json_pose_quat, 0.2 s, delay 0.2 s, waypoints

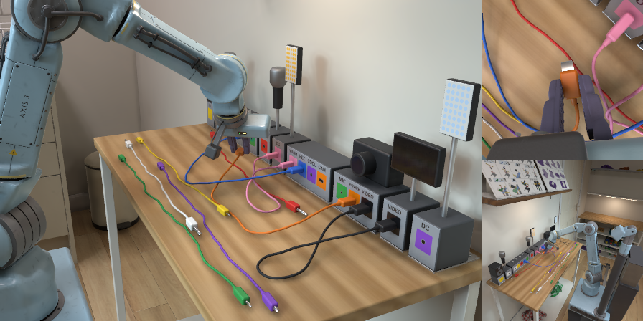R 533 8 872, 31 39 -87, 78 -63 0, 17. Base. Camera 90 -912 1211, 42 84 -34, 90 -44 -1
{"arm": {"position": [0.533, 0.008, 0.872], "rotation": [0.110, -0.871, -0.419, -0.233], "gripper": 0.017}, "base": [0.000, 0.000, 0.000]}

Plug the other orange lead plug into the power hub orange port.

{"arm": {"position": [0.545, -0.033, 0.873], "rotation": [0.083, -0.913, -0.318, -0.243], "gripper": 0.000}}
